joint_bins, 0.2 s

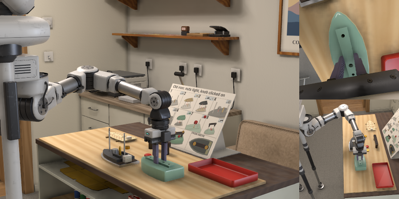R joints -33 99 97 112 84 80 13, 666 -175 64, -1 0 -100, 100 0 -1, 26. Torso joints 652. Base. Camera -355 -1483 580, 59 79 -17, 80 -60 0

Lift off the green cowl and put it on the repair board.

129 127 129 127 129 127 128 94 128 128 128 128
